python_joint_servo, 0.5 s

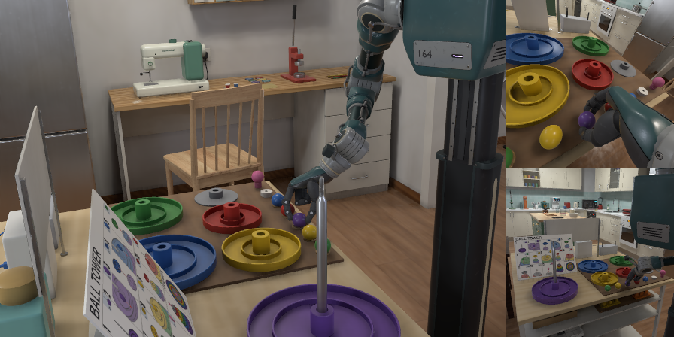R joints -41 33 -17 125 -32 -70 124, 265 -258 38, 36 14 -92, 33 -94 -1, 31, tips 15 23 124, 24 67 125, 6 69 125, -10 40 61, -21 40 55. Torso joints 792. Base. Camera 1191 637 616, -62 -71 -33, -74 67 -5
arm.servo_j([-0.713, 0.579, -0.295, 2.181, -0.551, -1.214, 2.166])
arm.gripper.move(0.031)
arm.move_thumb(0.015, 0.023, 0.124)
arm.move_index(0.024, 0.067, 0.125)
arm.move_middle(0.006, 0.069, 0.125)
arm.move_ring(-0.010, 0.040, 0.061)
arm.move_little(-0.021, 0.040, 0.055)
torso.move(0.792)
base.move(0.000, 0.000, 0.000)

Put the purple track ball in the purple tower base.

arm.servo_j([-0.507, 0.625, -0.379, 2.308, -0.408, -1.326, 1.898])
arm.gripper.move(0.015)
arm.move_thumb(0.016, 0.033, 0.122)
arm.move_index(0.023, 0.061, 0.124)
arm.move_middle(0.006, 0.064, 0.123)
arm.move_ring(-0.010, 0.041, 0.057)
arm.move_little(-0.021, 0.040, 0.053)
